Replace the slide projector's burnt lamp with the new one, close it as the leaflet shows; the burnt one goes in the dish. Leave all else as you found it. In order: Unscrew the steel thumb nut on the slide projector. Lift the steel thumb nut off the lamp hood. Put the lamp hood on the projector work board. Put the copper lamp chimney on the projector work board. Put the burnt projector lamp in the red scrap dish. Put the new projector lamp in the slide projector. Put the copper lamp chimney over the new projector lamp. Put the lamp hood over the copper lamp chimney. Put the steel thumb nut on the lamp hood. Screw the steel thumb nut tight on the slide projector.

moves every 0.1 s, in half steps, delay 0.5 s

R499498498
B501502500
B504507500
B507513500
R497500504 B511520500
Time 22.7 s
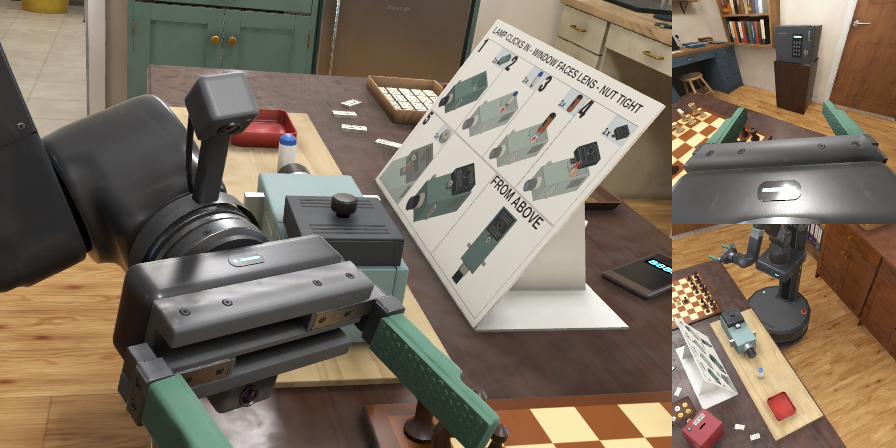C524 R511554312562518424423493436110e449460338

B515527500
B518533500
B521538500
B524543500
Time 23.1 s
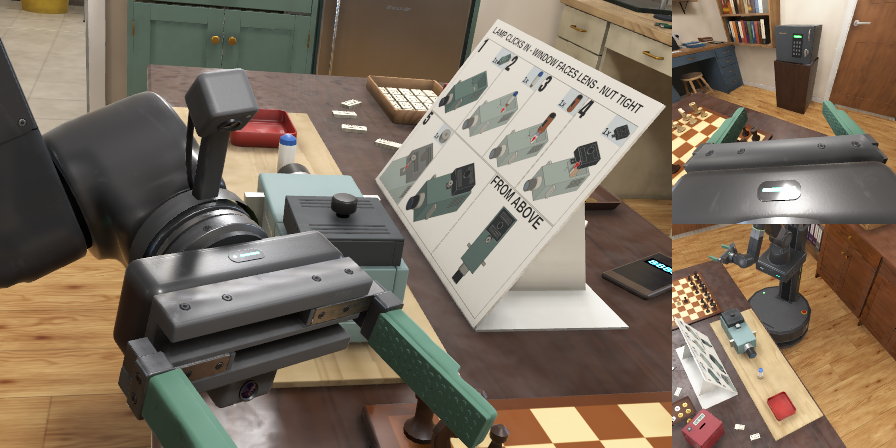C524 R511554315562518424423492436110e448459341

B526548500
B528552500
B530555500
B532558500
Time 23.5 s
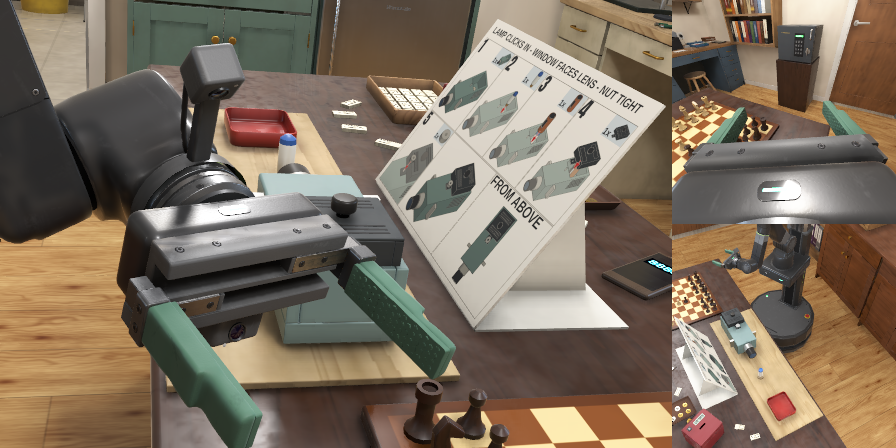C524 R507554330562518424423492436110e445460356

B534560499
B534562499
B534563500
B534563500
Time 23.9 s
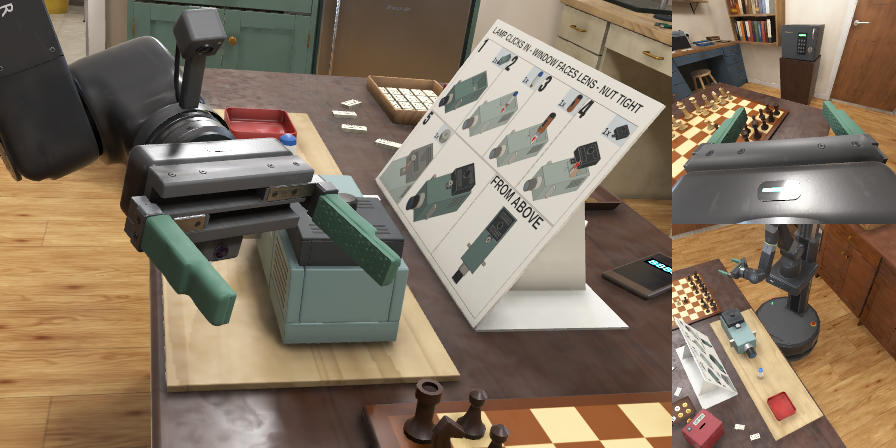C524 R502554355562518424423492436110e439460381

B534561500
B533560500
B532558500
B530555500
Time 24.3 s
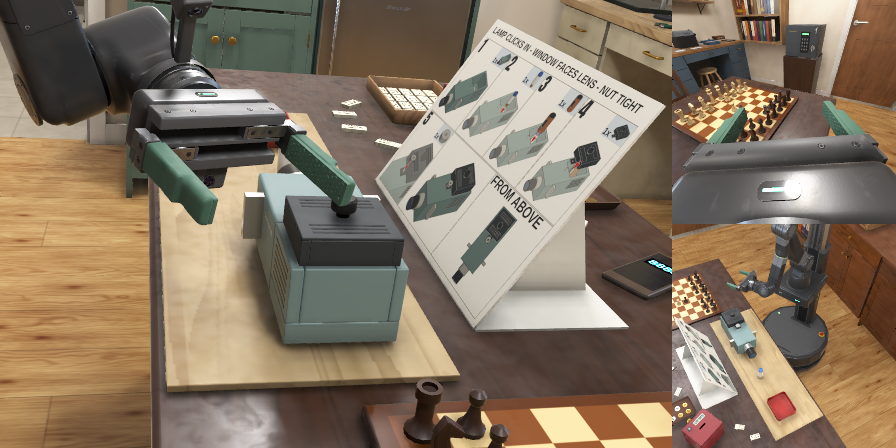C524 R495554385562518423423492436110e433460411

B528551500
B526546500
B523542500
B520537500
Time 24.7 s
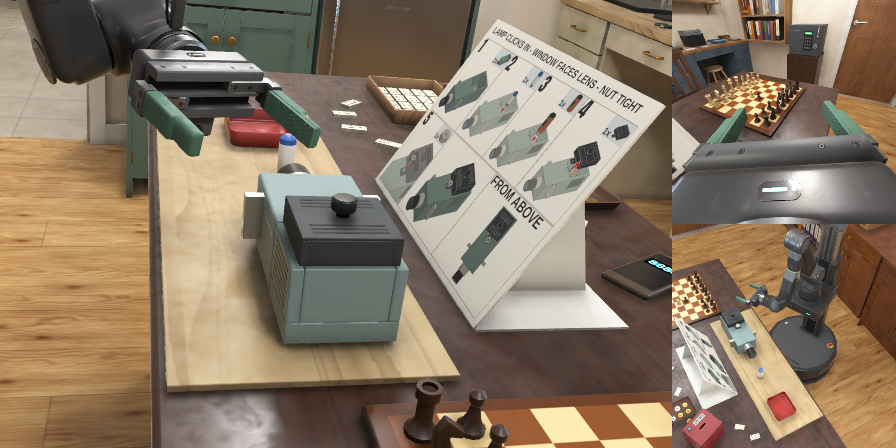C524 R488554415562518423423492436110e426460440

B517531500
B514525500
B510519500
B507512500
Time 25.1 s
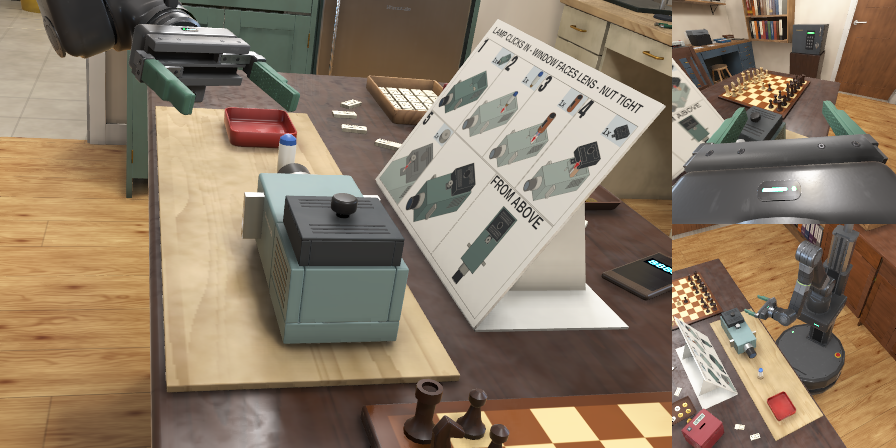C524 R483554438562518423423492436110e421460464

B503505500
hold
hold
hold
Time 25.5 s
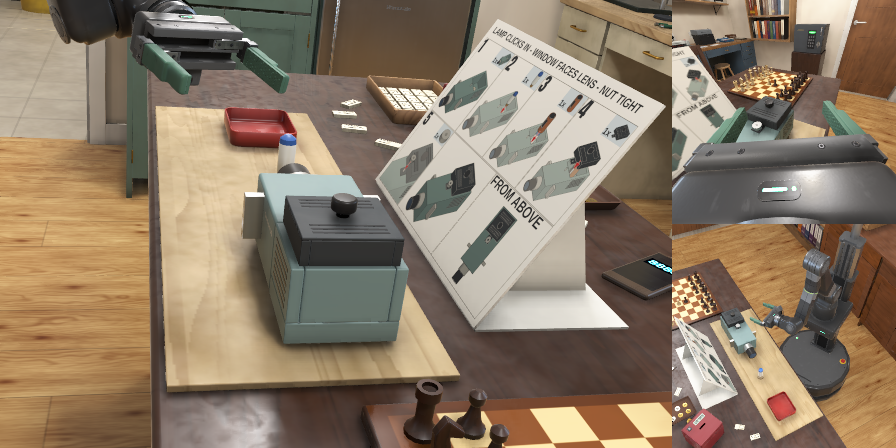C524 R480554451562518423423492436110e418459476

hold
R506498494520514482460
R513498491542530465460
R517500489548536459460
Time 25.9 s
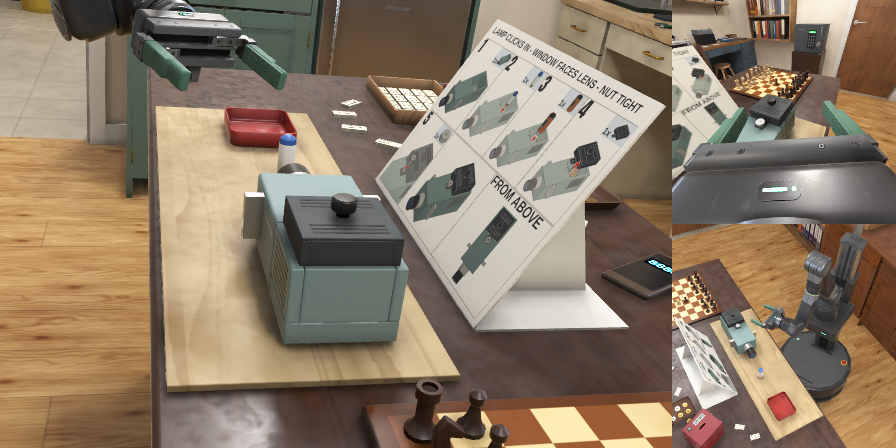C524 R480554452562518423423492436110e418459478

R515502490547536458500
R516502491546538459460
R514502492546540459461
R514504492543540458500
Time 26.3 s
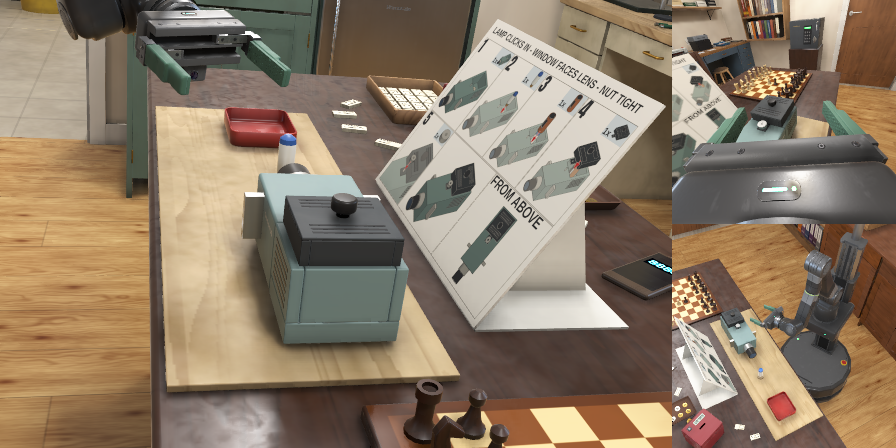C524 R482554451556522420417512445110e418459477

R514506492543540458500
R515506494542542461500
R515506494540544462500
R515508494540546460500
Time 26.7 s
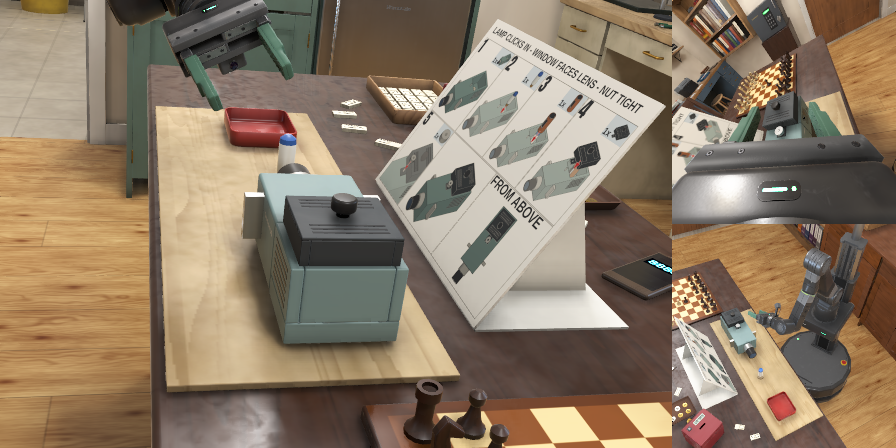C524 R485555449541536416417553482070e418458474

R513508495538548461500
R514508497538550461500
R514508497537550464500
R514510497535552465500
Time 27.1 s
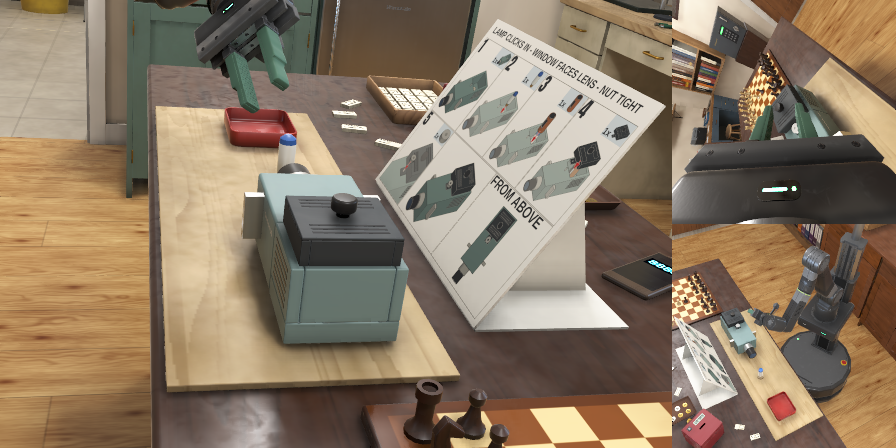C524 R489557447528551419439574526031e419458472

R514512497533554465500
R515512498533554465500
R515512498533556468500
R513512499532558471500
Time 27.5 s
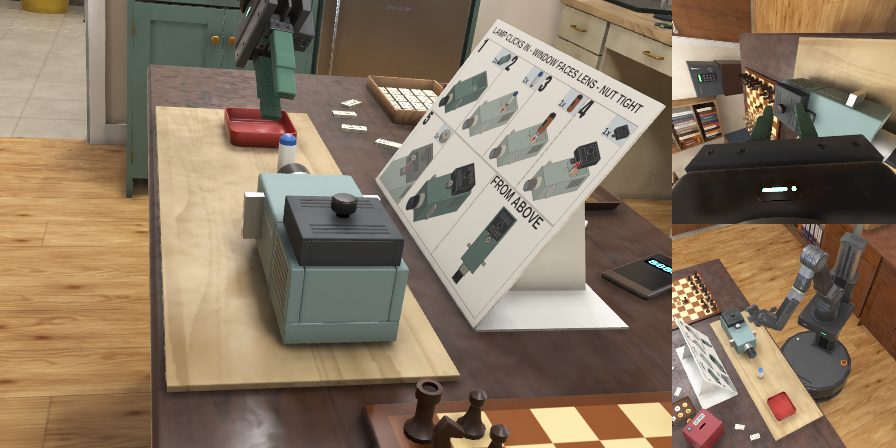C524 R493559447516567427479574564031e420458468

R513514499530558472500
R513514499529560475500
R513516499530562476500
R516516500529562477500
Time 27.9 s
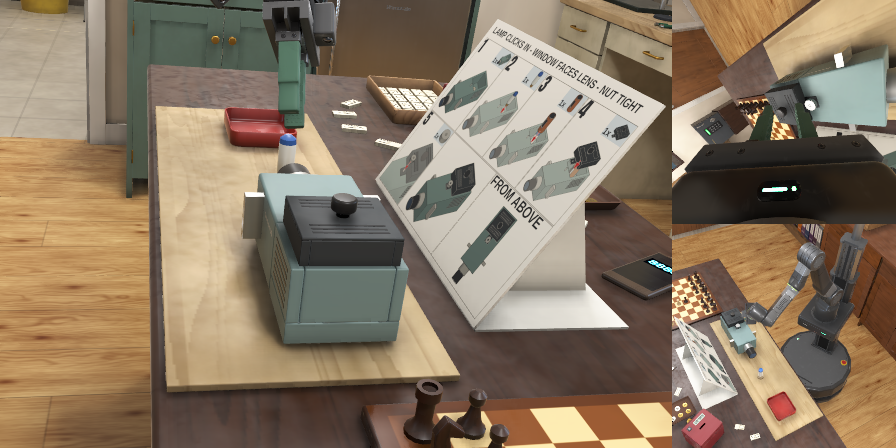C524 R496562446507581441527555579031e422458465

R516516500528564480500
R513516499527564483500
R513516499526566485500
R514518501526566485500
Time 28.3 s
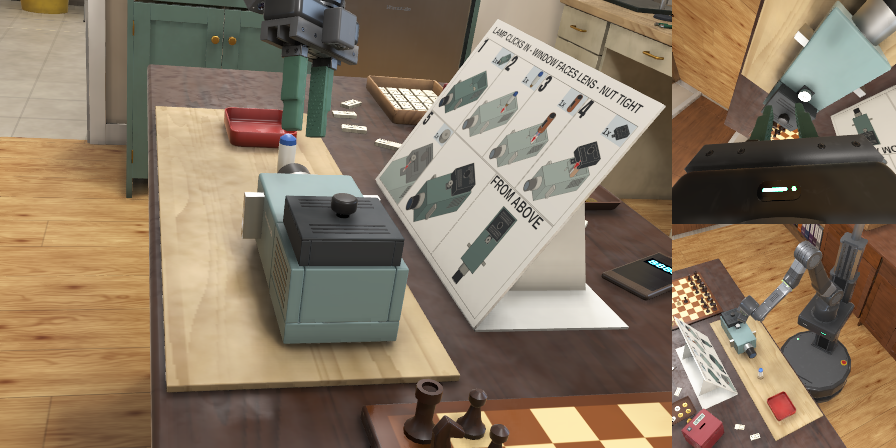C524 R500566446501591459570528565031e425459461

R515520503525566488500
R514520501526566493500
R514516501524560494500
R507508501516538496500
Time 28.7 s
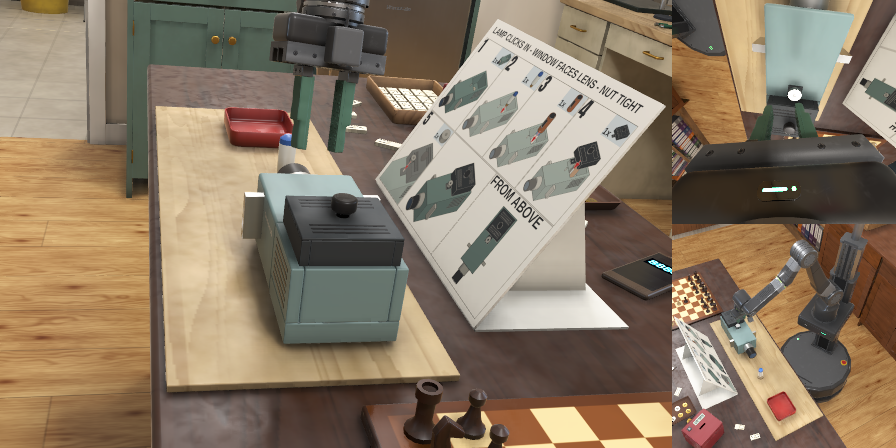C524 R504570446498598479596507526031e429460457

hold
hold
hold
hold
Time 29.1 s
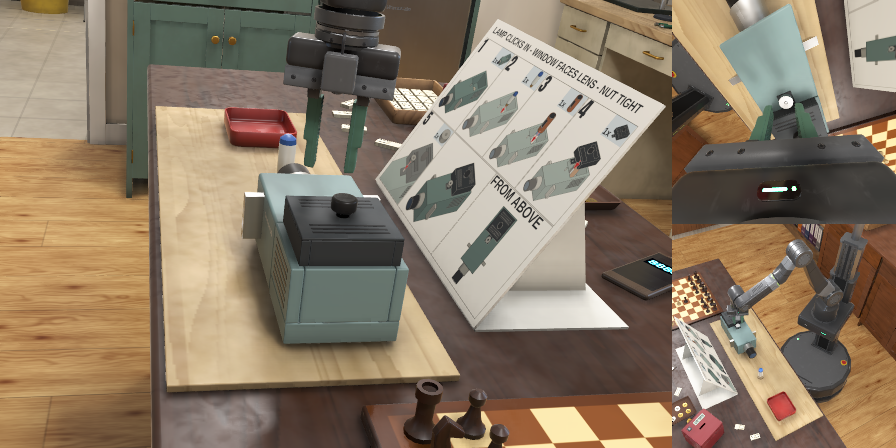C524 R508574446499600498598500478031e432462452

R496498500
hold
R496496500
hold
R496498500
hold
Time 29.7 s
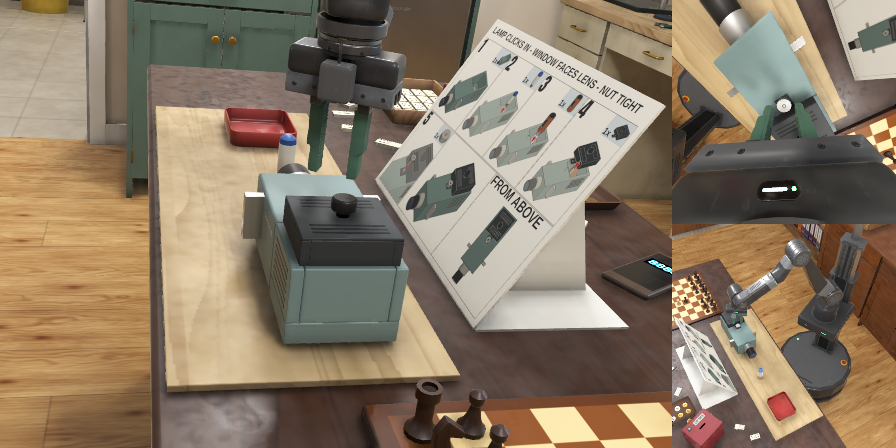C524 R508574446500600501596500473031e432462452

R496502497
R495510491499496498500
R497520490500494500500
R497528495
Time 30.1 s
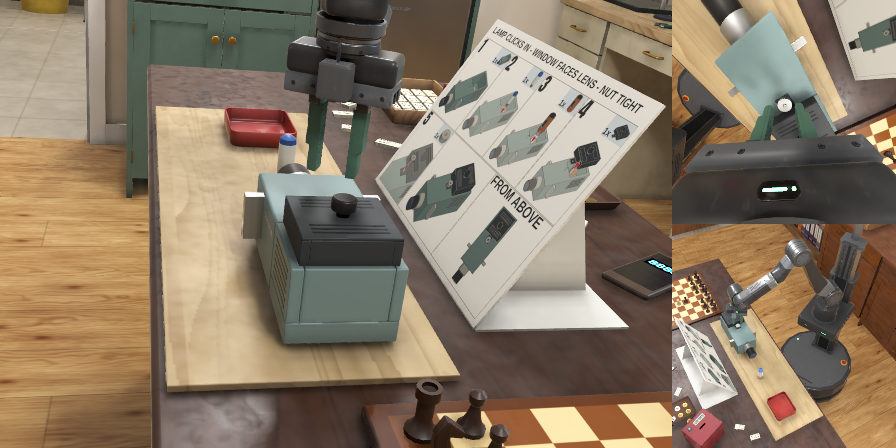C524 R507574446500600500596500473031e432462452

R497532499
R496530500
R496534500498500501482
hold
hold
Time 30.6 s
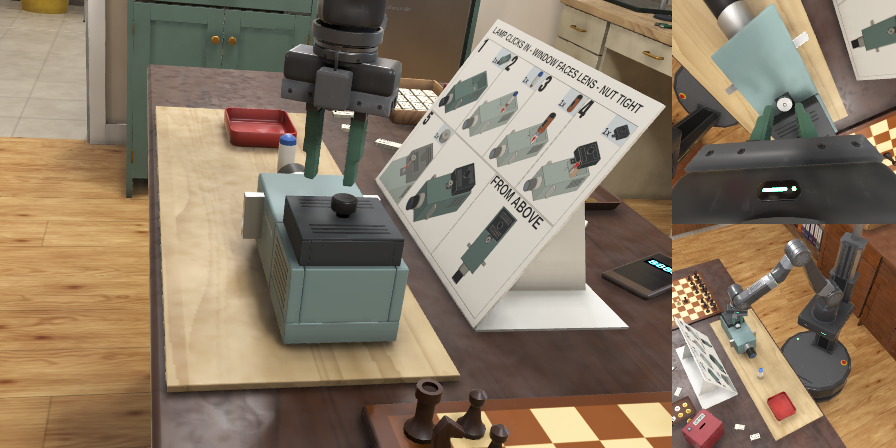C524 R507578445500600500597500475031e434463451

hold
hold
hold
hold
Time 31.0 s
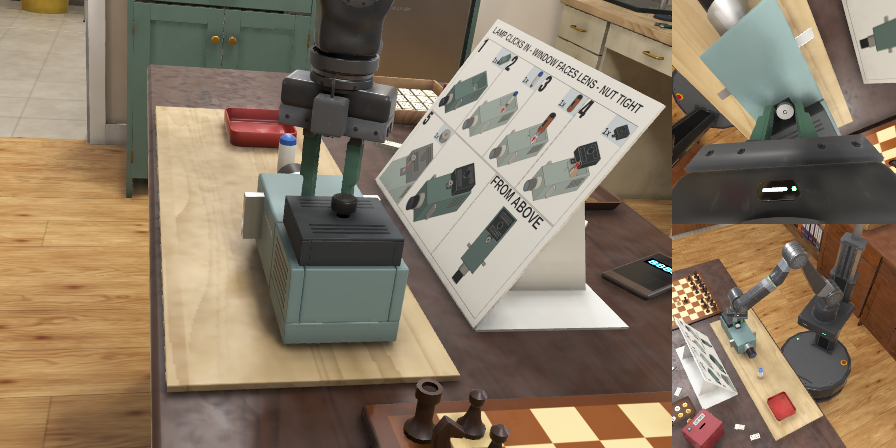C524 R507583445500600500597500476031e436465452

hold
R496498502500466500500
R495498503500430500500
R493498504500418500500
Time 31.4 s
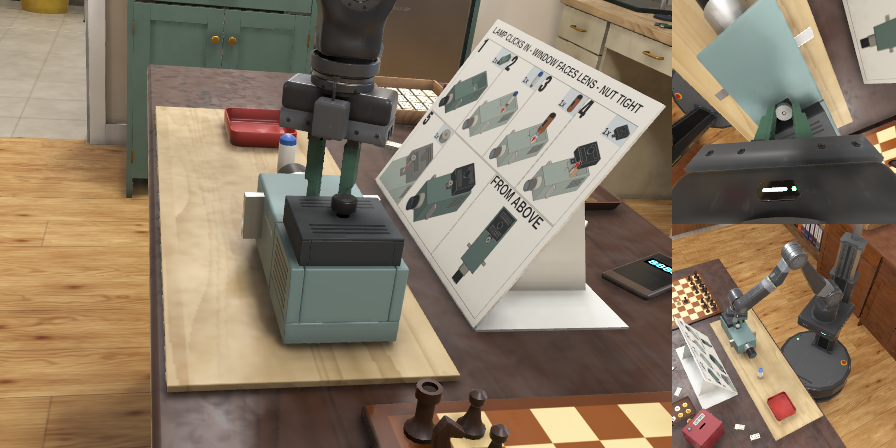C524 R507584445500600500597500476023e436465452

R492498502500418500500
R491498500500416500500
R489498501501422502510
R491498500501452502509
hold
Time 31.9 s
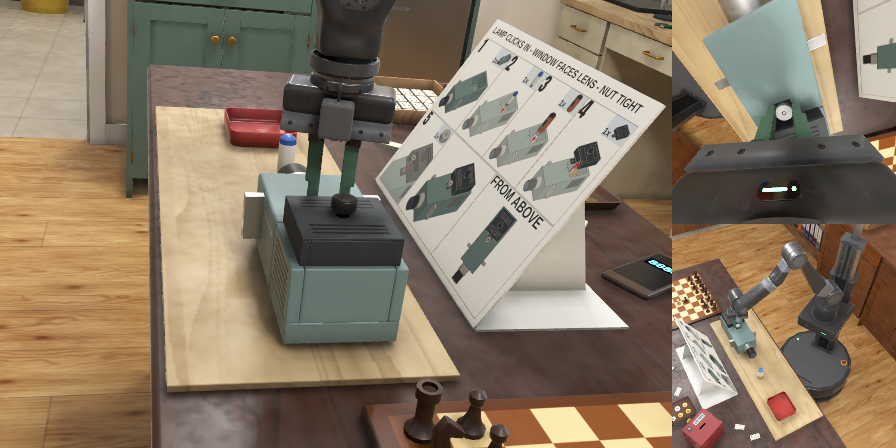C524 R507584445500600500600500509022e436465452

R496498500500498500500
R498496501500504500500
R497488504500526500500
R497478504502548499500
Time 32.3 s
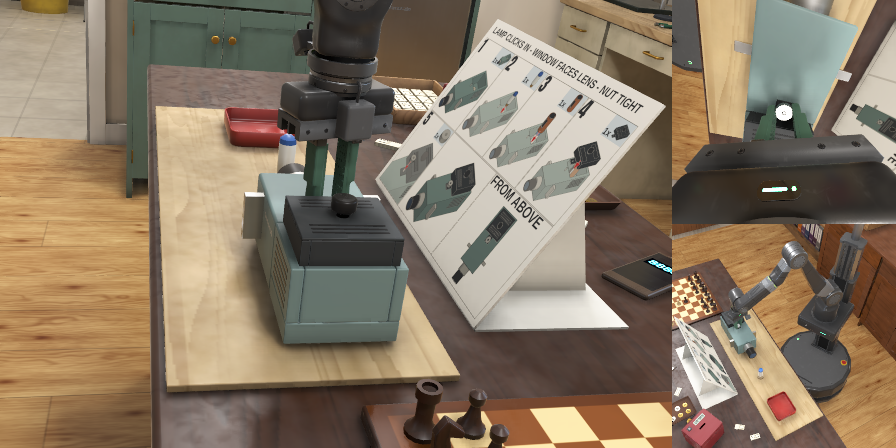C524 R507584445501600500579499561024e436464452

R494482501515550494500
R494492497527544487500
R494498494531536485500
R495502496525526488500
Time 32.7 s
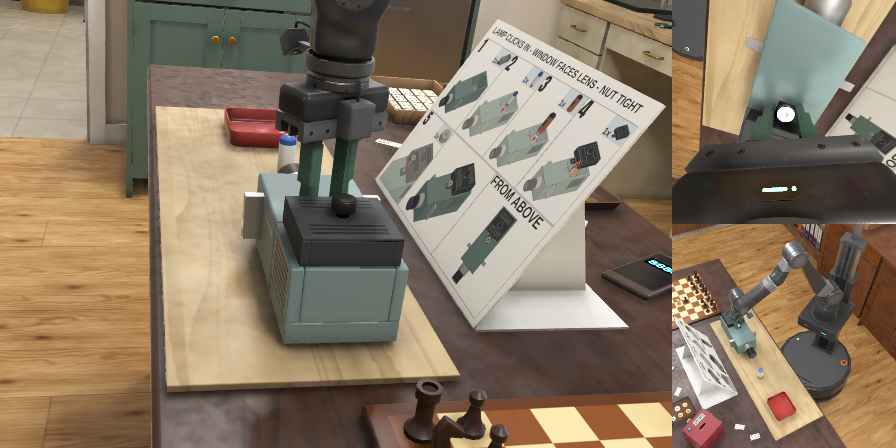C524 R506583445500600500579500561031e435464452

R495508498515514494500
R496512500
R498508501
hold
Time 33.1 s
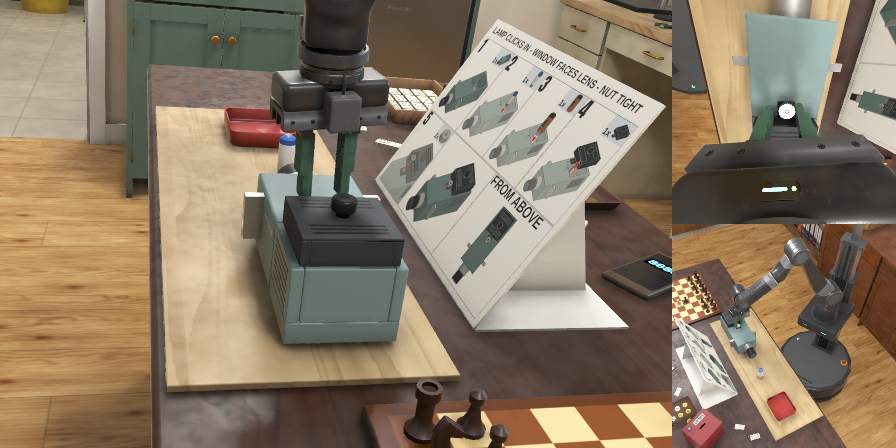C524 R505581445508599512595489529031e431461447

R498502501
hold
hold
R498506501500502500500
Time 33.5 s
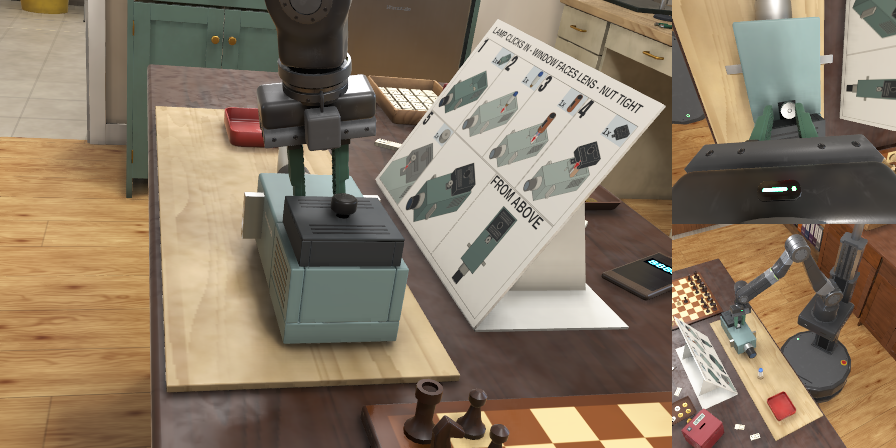C524 R505582445513597521597483519031e431461445

R498508501
hold
R498508501
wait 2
R497510511
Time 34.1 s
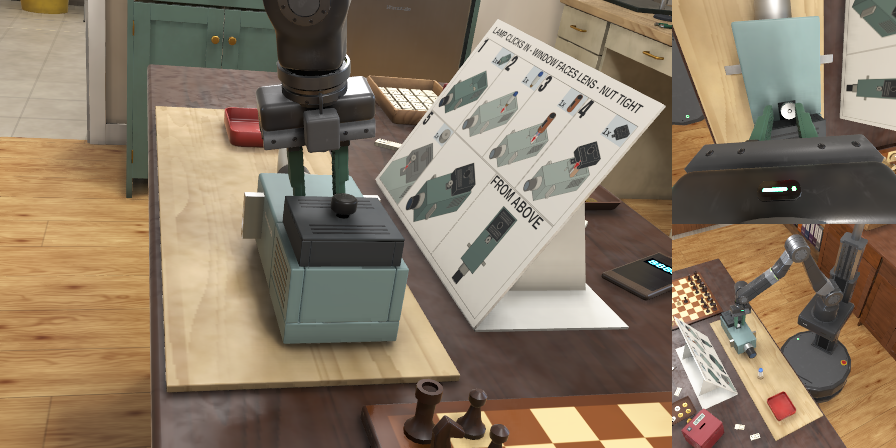C524 R505583445514597521597482518031e431461445

R496510518
R489510522
R481510520
R475510512
R471510502
R475510491
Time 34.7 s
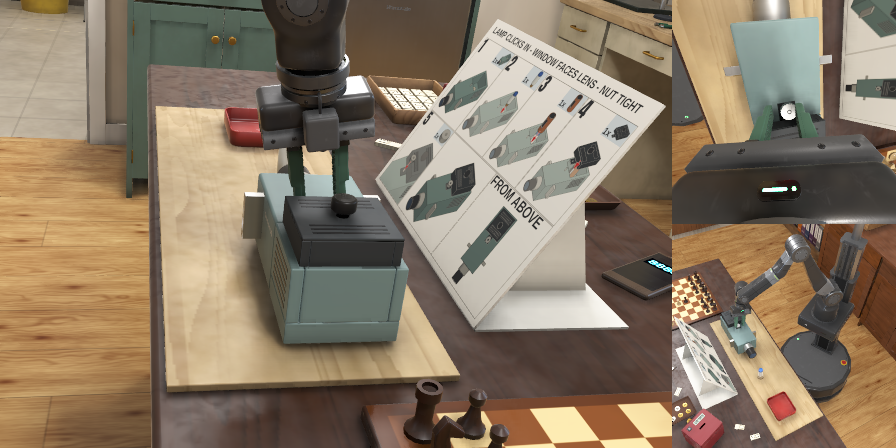C524 R505582446515597521597481517032e431461446

R481510483
R491510480
R500510479
R510510485
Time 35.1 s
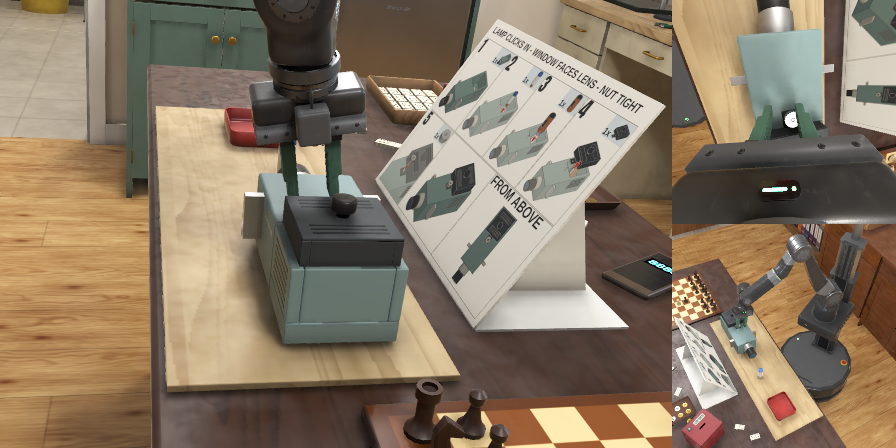C524 R502582448516597521597481518032e429459447

R516510491
R517510502
R517510511
R511510519
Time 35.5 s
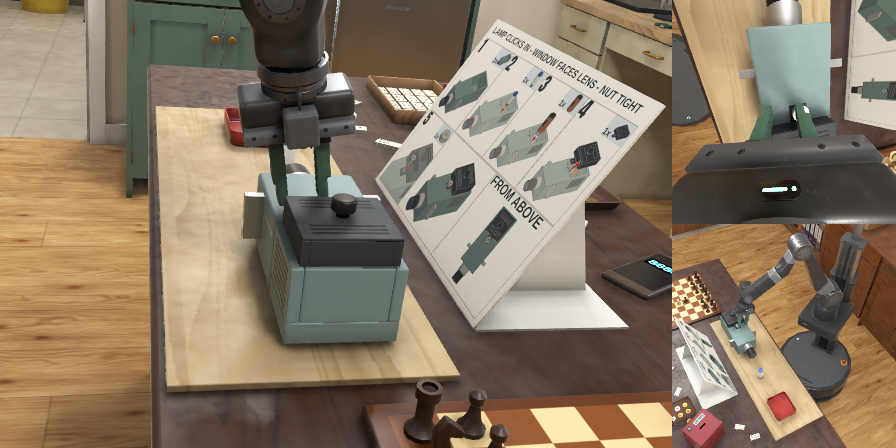C524 R501582445515597521597481518032e428459445

R501510522
R490510524
R481510520
R475510512
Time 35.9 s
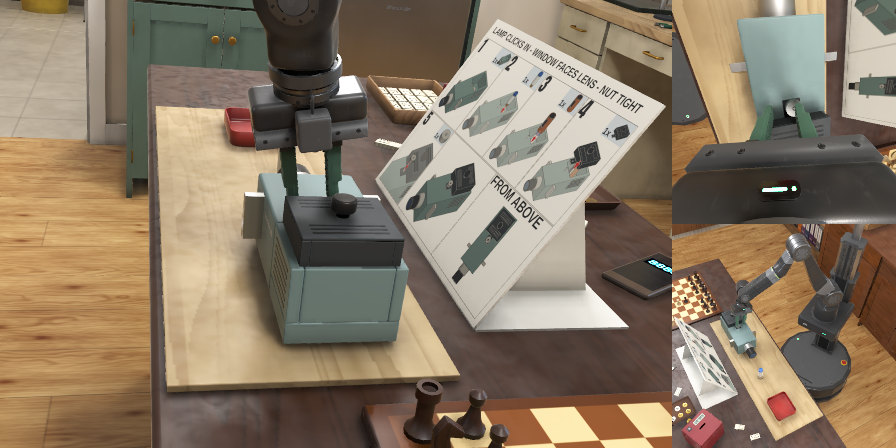C524 R504582444515597521597482518031e431460445

R473510501
R475510491
R481510483
R491510480
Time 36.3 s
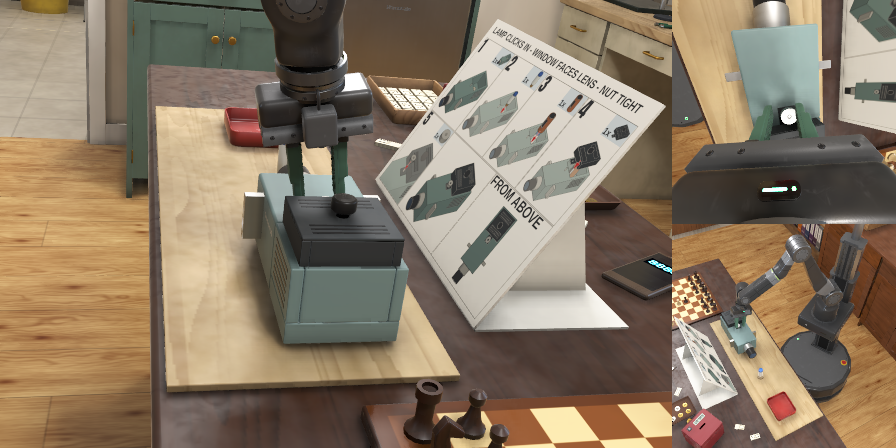C524 R504582448515597520597481517032e430460447

R500510479
R509510484
R515510490
R516510500
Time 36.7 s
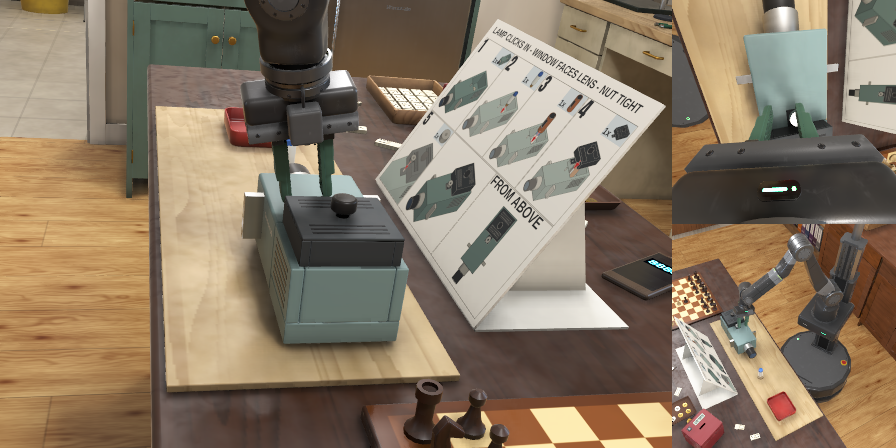C524 R501582447516597521596481518032e428459446

R516510509
R510510518
R501510522
R492510523
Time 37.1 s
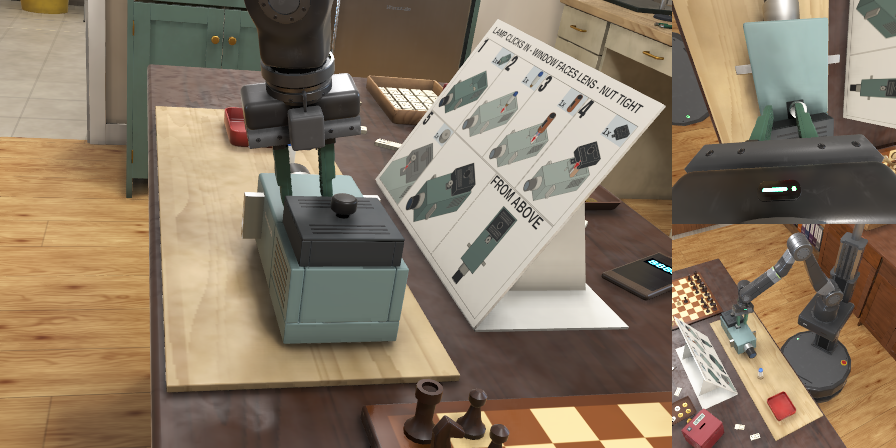C524 R502582444515597521597481518031e430460445

R484510520
R475510512
R471510502
R475510491
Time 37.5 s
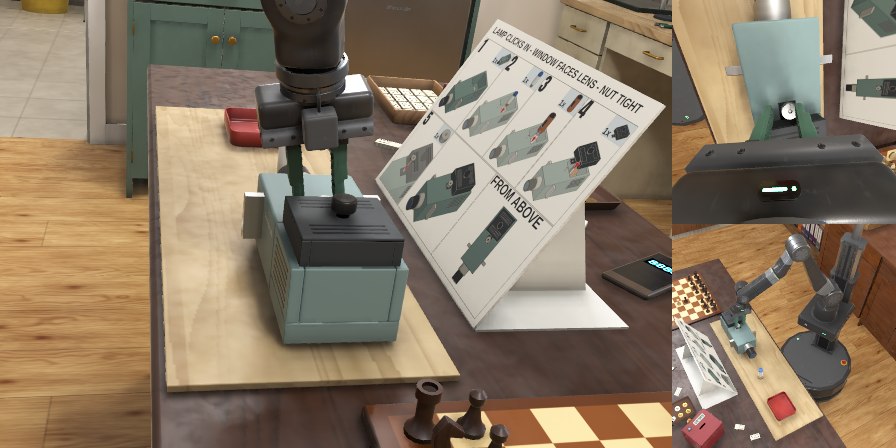C524 R505582446515597521597481517032e431460446

R481510483
R491510480
R501510481
R508510486
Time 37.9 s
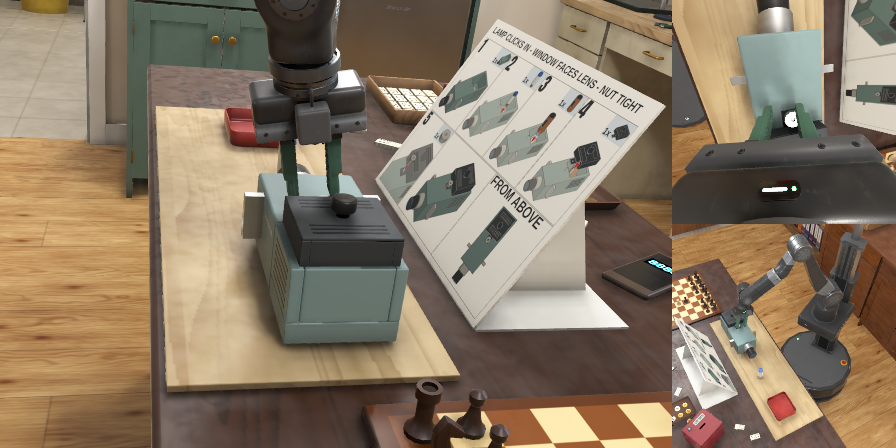C524 R502582448516597521597481518032e428459447

R515510490
R518510499
R516510509
R510510518
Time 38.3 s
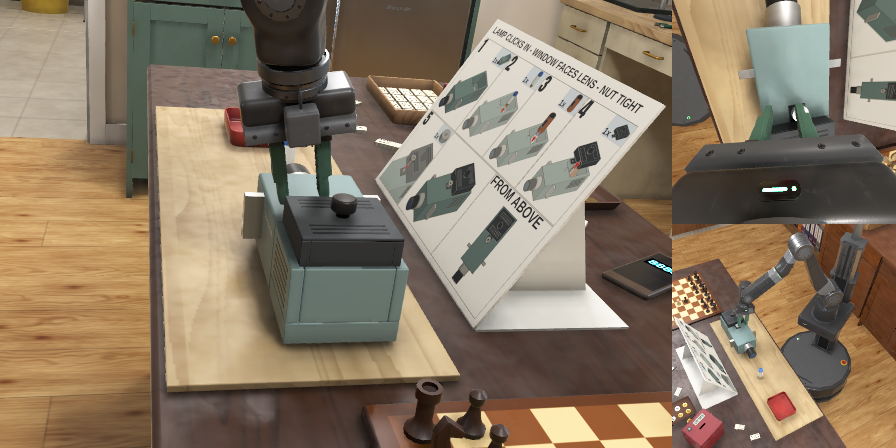C524 R501582445515597521597481518032e428459445

R503510521
R492510523
R481510520
R475510512
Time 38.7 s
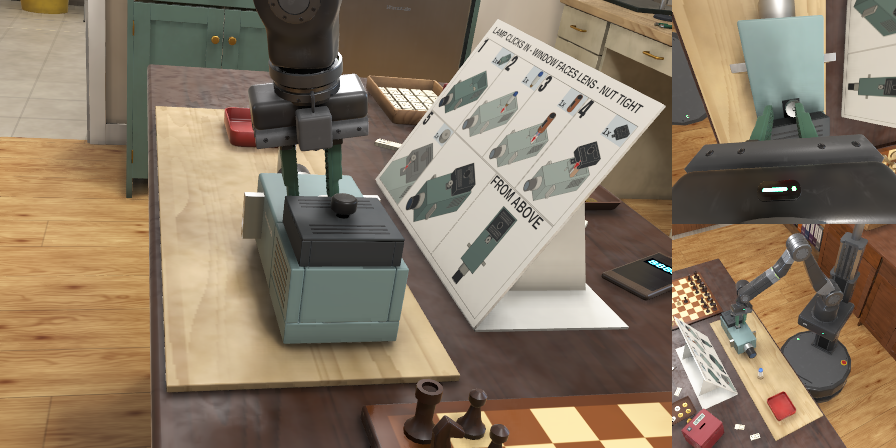C524 R504582444515597521597482518031e430460445

R473510501
R477510492
R481510483
R489510481
